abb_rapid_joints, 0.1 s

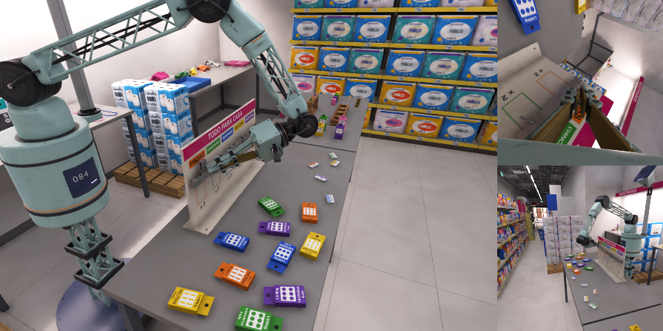R joints -22 66 82 -18 100 58, 625 135 1096, -70 -62 -35, 0 -50 87, 3. Torso joints 340. Base. Camera 1067 -562 1574, -36 79 -50, 91 41 -1
MoveAbsJ [-22.4,66.1,81.7,-17.8,100.0,57.9], vmax, fine, tool0;
g_MoveTo 3.2;
Set_torso [340.0];
Set_base [0.0,0.0,0.0];

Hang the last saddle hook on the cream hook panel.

MoveAbsJ [-22.3,66.5,81.5,-17.4,100.0,58.1], vmax, fine, tool0;
g_MoveTo 0.0;
